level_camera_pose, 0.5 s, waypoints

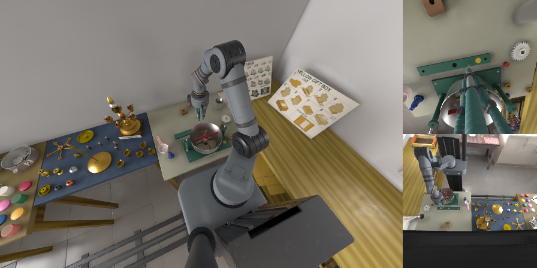R -7 691 562, 0 100 0, 57 0 82, 19. Base. Head -22 58. Camera 823, 0 85 53, 100 0 0
R498673391500600500557500582019 B500500500 E500500

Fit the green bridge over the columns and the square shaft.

R498692391500600500558500582019 E501499
